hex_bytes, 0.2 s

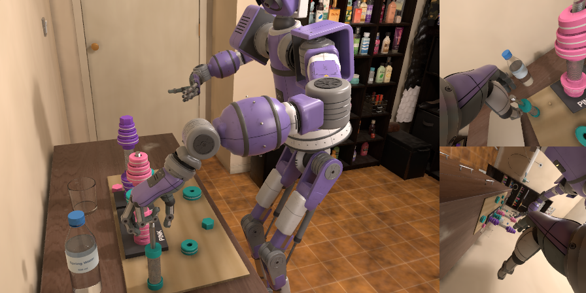R -161 473 1515, -80 15 -59, 59 0 -81, 96, tips 15 -12 123, 21 106 124, 4 106 125, -13 107 122. L -132 498 667, 0 100 0, 94 0 33, 50, tips 15 -15 125, 24 -79 126, 6 -79 125, -10 -40 66. Base. Camera 677, 1 42 91, 100 -3 0

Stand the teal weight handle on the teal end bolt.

8008008008008008000008008008008008008008008008008008008008027FD9A28008008007E08007EB8007FF810800800812805800800800800800800
